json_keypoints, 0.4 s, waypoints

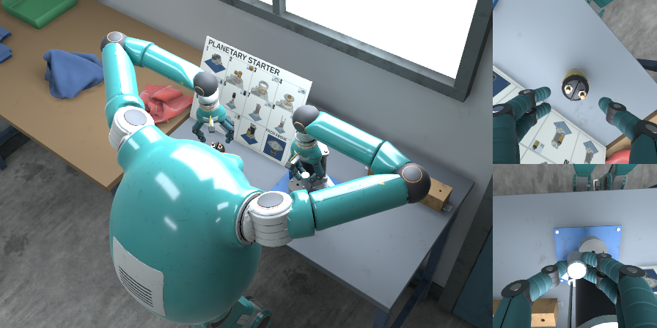R 309 -142 184, 0 0 -100, -2 100 0, 16, tips 0 -17 145, 12 16 147, -12 16 146. L 308 211 121, 1 1 -100, -65 76 0, 62, tips 0 40 146, 12 -39 147, -12 -39 147. Base. Camera -500 -706 1465, 45 44 -78, 63 -77 -8
{"right": {"points": [309.1, -141.4, 304.4, 309.3, -159.9, 184.5, 308.5, -124.0, 184.4], "thumb": [0.0, -16.8, 145.0], "index": [11.5, 16.4, 146.5], "middle": [-11.5, 16.1, 146.3]}, "left": {"points": [307.6, 209.9, 240.7, 281.6, 241.6, 120.8, 334.9, 179.4, 120.7], "thumb": [0.0, 40.0, 145.8], "index": [11.5, -38.9, 146.5], "middle": [-11.5, -39.2, 146.6]}, "base": [0.0, 0.0, 0.000]}

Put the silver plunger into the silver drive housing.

{"right": {"points": [319.8, -106.8, 289.2, 319.7, -116.9, 169.2, 319.4, -95.8, 169.3], "thumb": [0.0, -5.0, 140.6], "index": [11.5, 6.8, 142.5], "middle": [-11.5, 6.5, 142.4]}, "left": {"points": [307.5, 209.8, 241.1, 281.3, 241.7, 121.1, 335.0, 179.0, 121.1], "thumb": [0.0, 40.3, 145.8], "index": [11.5, -39.3, 146.5], "middle": [-11.5, -39.9, 146.6]}}
